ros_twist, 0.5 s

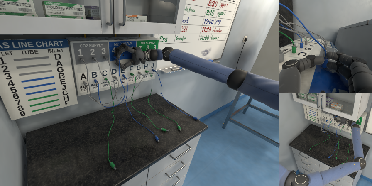R 1027 -163 429, 24 97 1, -11 2 99, 5, tips 0 -15 158, 15 11 160, -15 14 161. Base. Camera 367 320 644, 60 -64 -47, -70 -71 7

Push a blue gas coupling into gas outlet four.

twist: {linear: {x: 0.020, y: -0.004, z: 0.002}, angular: {x: 0.00, y: 0.00, z: 0.00}}
gripper: {position: 0.000}
thumb: {thumb_x: 0.000, thumb_y: 0.000, thumb_z: 0.000}
index: {index_x: 0.000, index_y: 0.000, index_z: 0.000}
middle: {middle_x: 0.000, middle_y: 0.000, middle_z: 0.000}
cmd_vel: {linear: {x: 0.000, y: 0.000}, angular: {z: 0.000}}
